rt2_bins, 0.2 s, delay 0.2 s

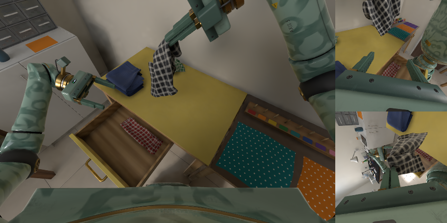R 473 -8 1139, 3 77 -64, -3 -64 -77, 2. L 459 231 936, -16 -93 -34, -99 17 0, 90. Base. Head 0 58. Camera 157 1 1305, 53 0 -85, 0 -100 0

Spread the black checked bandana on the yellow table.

0 128 128 128 128 128 128 255 128 128 128 128 128 128 46 128 128 106 128 128
